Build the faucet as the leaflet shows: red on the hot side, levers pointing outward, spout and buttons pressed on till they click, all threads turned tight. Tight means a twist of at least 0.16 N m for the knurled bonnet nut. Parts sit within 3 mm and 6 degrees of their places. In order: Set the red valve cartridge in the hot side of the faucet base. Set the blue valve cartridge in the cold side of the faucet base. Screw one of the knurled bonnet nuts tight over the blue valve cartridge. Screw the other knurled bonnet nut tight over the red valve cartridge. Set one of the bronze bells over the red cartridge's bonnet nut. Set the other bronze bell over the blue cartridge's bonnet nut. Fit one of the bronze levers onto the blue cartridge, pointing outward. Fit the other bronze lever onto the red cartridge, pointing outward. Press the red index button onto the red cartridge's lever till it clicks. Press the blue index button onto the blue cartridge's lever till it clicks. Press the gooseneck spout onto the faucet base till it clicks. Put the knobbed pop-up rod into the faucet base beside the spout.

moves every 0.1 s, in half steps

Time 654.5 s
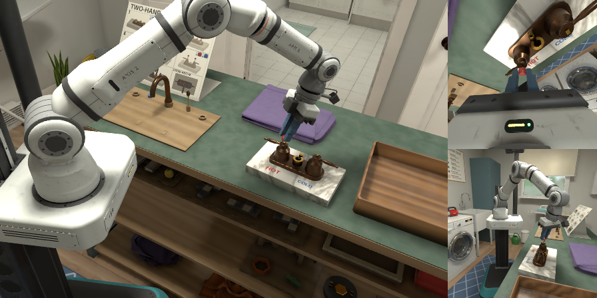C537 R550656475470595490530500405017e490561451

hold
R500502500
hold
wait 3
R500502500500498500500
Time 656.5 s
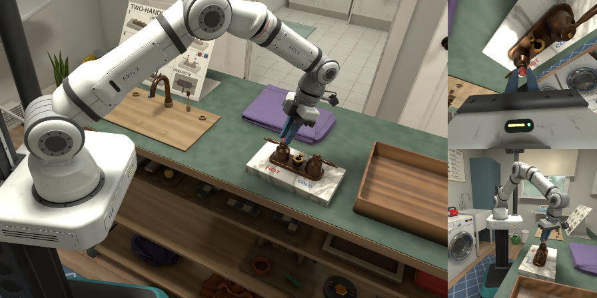C537 R550658475471595490531500405017e491562451

R500516500
R500518500
R498518499
hold
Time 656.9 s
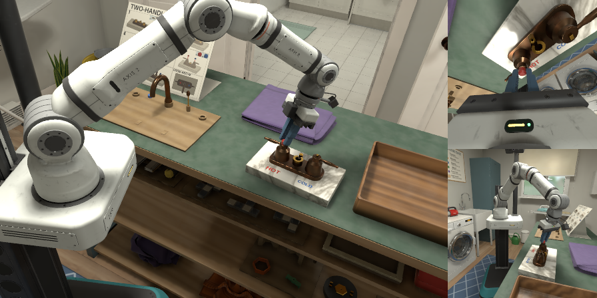C537 R551659475471595490531500405017e491562451

hold
R498506499
R498498499
hold
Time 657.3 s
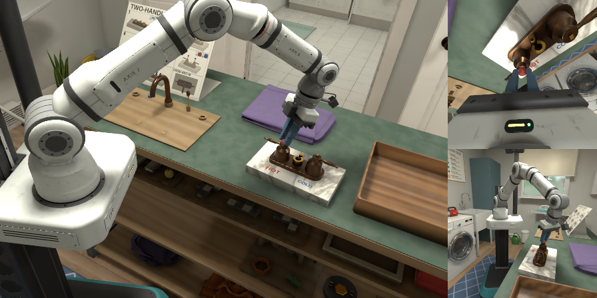C537 R550659475471595490531500405017e491562451

R498498499
hold
hold
R500498500500502500510
R500498500500502500509
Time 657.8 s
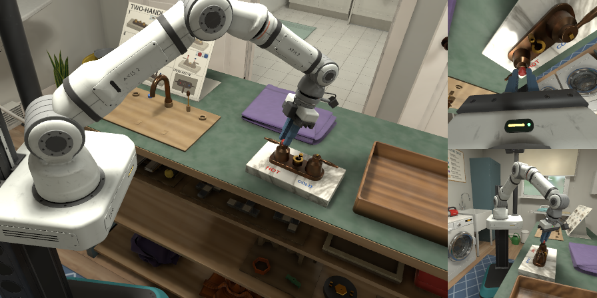C537 R550659475471595491530500405017e491562451

hold
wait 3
R498502499
hold
hold
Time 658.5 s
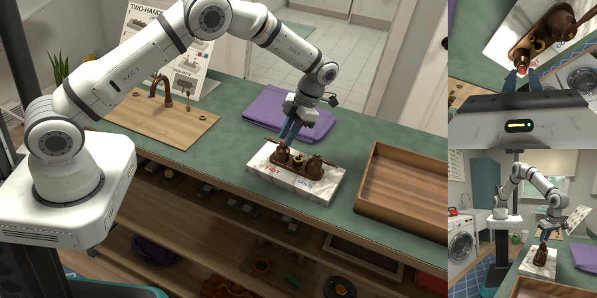C537 R550658475471595491530500405026e491562451

hold
R497482503
R489462509
R465452529501500496500
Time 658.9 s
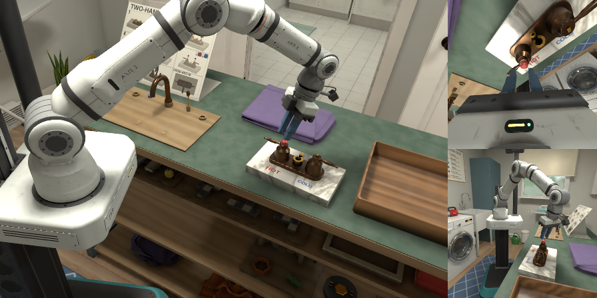C537 R549653477471595491530500405026e489559451

R442454549501500496500
R427458563501498496500
R424464566502500494500
R422470567504500495500
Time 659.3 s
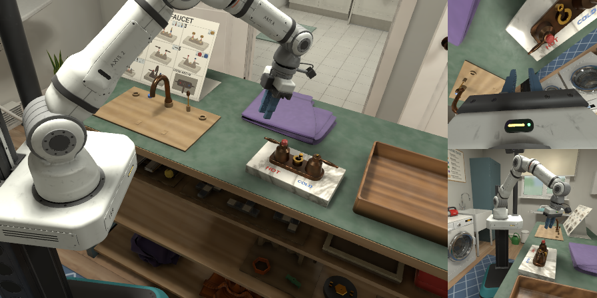C537 R533644490475597492530500405026e477548455

R420472566504500495504
R419476568501500496500
R419478568501500496500
R419482568502500494500
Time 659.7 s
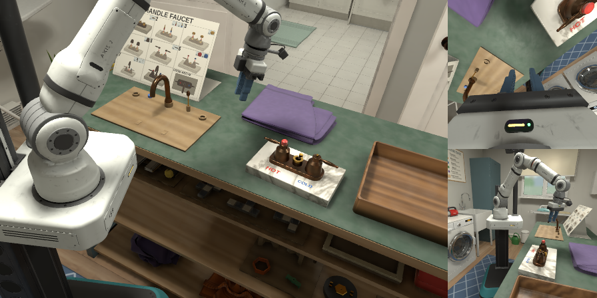C537 R515639505479598493531500405030e464540459

R419484568504500495500
R418486570503500497500
R418488570501500496500
R418492570502500494500
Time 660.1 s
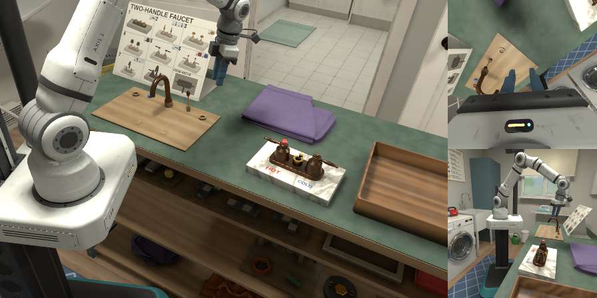C537 R498635520483598494531499405030e453536463

R416494570504500495500
R416498570503500497500
R418500570501500496500
R418504570502500494500
